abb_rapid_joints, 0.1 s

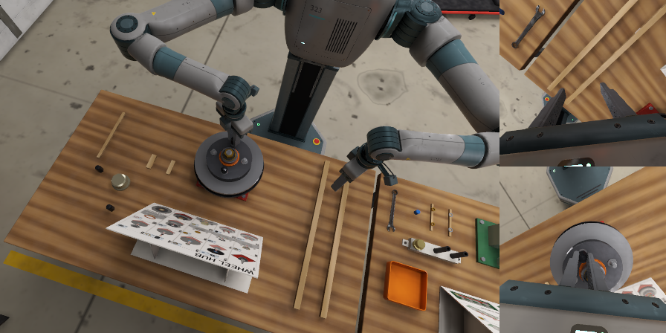R joints 84 47 -90 128 -95 89 116, 472 -200 161, 0 0 -100, 56 83 0, 18. L joints 87 45 -90 122 87 -90 131, 506 198 178, 0 0 -100, 80 -60 0, 80. Torso joints 802. Base. Camera 932 -59 1044, -39 -6 -92, -29 95 6
T_ROB_R: MoveAbsJ [84.5,46.8,-89.5,128.2,-95.1,89.3,115.8], vmax, fine, tool0;
T_ROB_R: g_MoveTo 18.1;
T_ROB_L: MoveAbsJ [87.3,45.1,-89.7,122.3,87.3,-89.6,130.6], vmax, fine, tool0;
T_ROB_L: g_MoveTo 79.7;
Set_torso [802.3];
Set_base [0.0,0.0,0.0];

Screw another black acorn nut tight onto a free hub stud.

T_ROB_R: MoveAbsJ [83.9,46.9,-88.7,128.4,-95.2,89.8,153.2], vmax, fine, tool0;
T_ROB_R: g_MoveTo 0.1;
T_ROB_L: MoveAbsJ [87.4,45.1,-89.7,122.3,87.5,-89.7,130.6], vmax, fine, tool0;
Set_torso [801.3];
Set_base [0.1,-0.1,0.0];
